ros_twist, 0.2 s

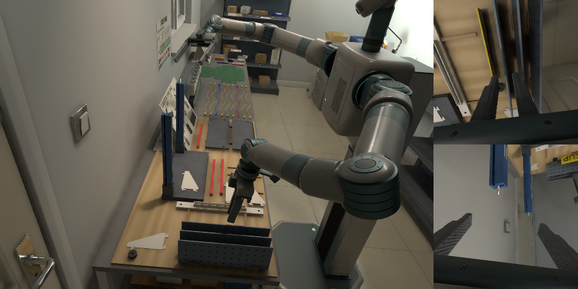R 713 -221 501, 38 80 -47, -87 48 13, 126. L 503 355 161, 17 3 -98, 2 100 3, 26. Base. Camera 587 1045 861, -2 -85 -53, -100 -2 7

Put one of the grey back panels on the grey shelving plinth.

right_twist: {linear: {x: 0.000, y: 0.000, z: 0.000}, angular: {x: 0.00, y: 0.00, z: 0.00}}
right_gripper: {position: 0.126}
left_twist: {linear: {x: 0.027, y: 0.000, z: -0.138}, angular: {x: 0.00, y: 0.00, z: 0.00}}
left_gripper: {position: 0.026}
cmd_vel: {linear: {x: 0.000, y: 0.000}, angular: {z: 0.00}}
